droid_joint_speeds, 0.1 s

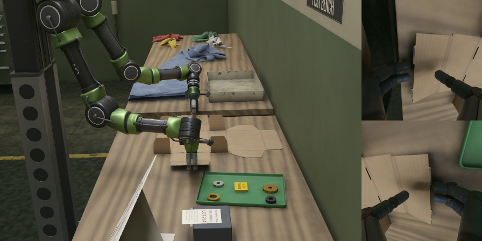R joints 17 14 75 54 -103 80, 534 -234 19, 0 26 -97, -1 -97 -26, 42, tips 0 -32 130, 12 28 131, -12 28 132. L joints 24 20 67 51 -108 73, 541 300 20, -1 -25 -97, -1 -97 25, 43, tips 0 32 130, 12 -28 132, -12 -28 131. Torso joints 651. Base. Camera 572 -1882 819, -4 94 -35, 100 3 -5

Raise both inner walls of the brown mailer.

[-0.36, -0.12, 0.25, -0.26, 0.24, 0.29, 0.64, 0.000, 0.000, 0.000, 0.000, 0.000, 0.000, 0.000, 0.000, 0.000, -0.30, -0.18, 0.33, -0.14, 0.19, 0.27, 0.63, 0.000, 0.000, 0.000, 0.000, 0.000, 0.000, 0.000, 0.000, 0.000, 0.000, 0.000, 0.000, 0.00]
